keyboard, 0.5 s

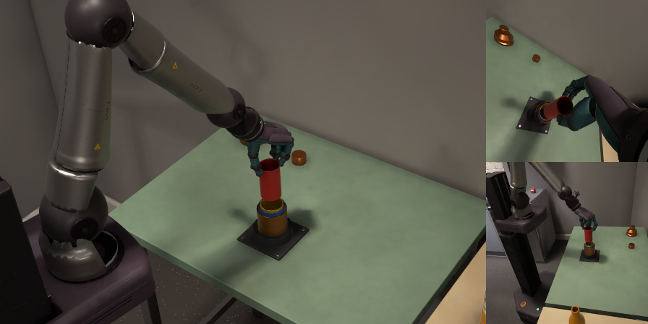R -11 975 1253, -1 100 0, 76 0 65, 39, tips 15 19 124, 24 73 125, 7 73 125, -10 43 56, -22 42 51. Base. Camera 1183, -4 61 79, 100 7 0

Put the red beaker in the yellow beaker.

> f16 j1 x15
